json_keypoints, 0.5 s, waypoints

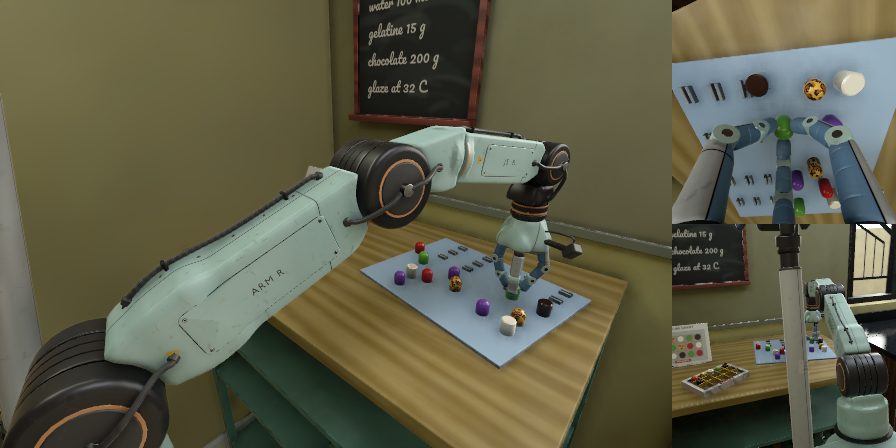R 636 -162 58, 0 -1 -100, -68 74 -1, 19, tips 0 -18 147, 14 9 147, -16 9 146. Base. Camera -34 -344 454, 64 67 -39, 71 -70 -3
{"arm": {"points": [635.6, -161.6, 178.4, 649.2, -176.6, 58.5, 622.9, -147.9, 58.3], "thumb": [0.0, -17.5, 146.6], "index": [14.2, 8.7, 146.7], "middle": [-16.0, 8.8, 146.2]}, "base": [0.0, 0.0, 0.000]}

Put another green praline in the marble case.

{"arm": {"points": [602.8, -80.9, 234.9, 611.4, -90.4, 115.0, 595.3, -72.8, 114.8], "thumb": [0.0, -14.4, 145.7], "index": [9.2, 5.8, 144.7], "middle": [-11.6, 6.8, 144.6]}}
